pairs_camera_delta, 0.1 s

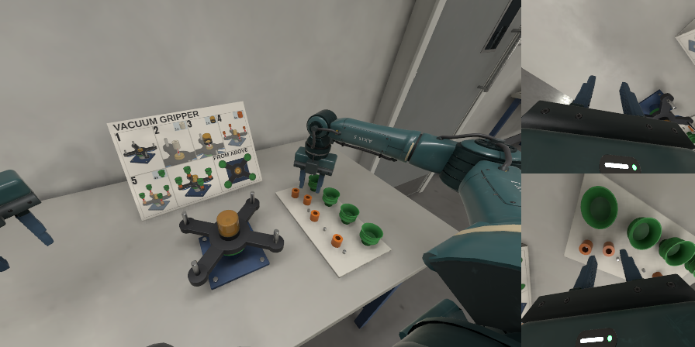R 157 40 646, 0 80 60, 90 26 -35, 42. L -383 122 329, 0 80 60, 58 -49 65, 44. Base. Camera 499, 0 -80 -60

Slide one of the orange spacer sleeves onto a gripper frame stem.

R: position x=+0 y=+7 z=+3 | L: position x=+0 y=+0 z=+0 rotation rx=-0.1 ry=+0.0 rz=+0.0 | base forward=+0 left=+0 turn_left=+0.0
